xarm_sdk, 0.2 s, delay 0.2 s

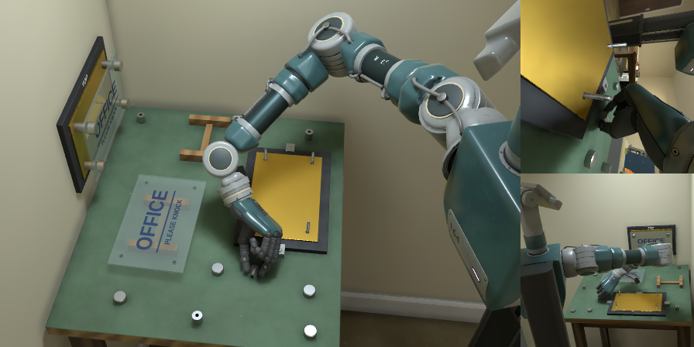R 375 -210 864, 31 61 -73, -89 45 0, 6, tips 15 31 125, 16 60 126, 6 44 74, -10 40 66, -21 39 60. Base. Camera 526 503 1919, -15 -67 -73, -98 20 1
arm.set_servo_cartesian([374.8, -210.2, 864.0, 180.0, 43.2, -116.8])
arm.set_gripper_position(54)
arm.move_thumb(14.9, 30.9, 125.0)
arm.move_index(15.6, 60.1, 126.4)
arm.move_middle(6.4, 43.8, 73.9)
arm.move_ring(-9.9, 40.2, 66.2)
arm.move_little(-21.4, 38.9, 59.6)
base.move(0.0, 0.0, 0.0)

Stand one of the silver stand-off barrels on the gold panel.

arm.set_servo_cartesian([373.2, -204.0, 885.9, 177.2, 41.0, -120.7])
arm.set_gripper_position(0)
arm.move_thumb(16.1, 36.3, 123.2)
arm.move_index(16.6, 55.3, 124.3)
arm.move_middle(6.4, 44.0, 69.3)
arm.move_ring(-9.8, 40.3, 61.0)
arm.move_little(-20.5, 40.1, 56.1)
base.move(0.1, 0.0, 0.0)
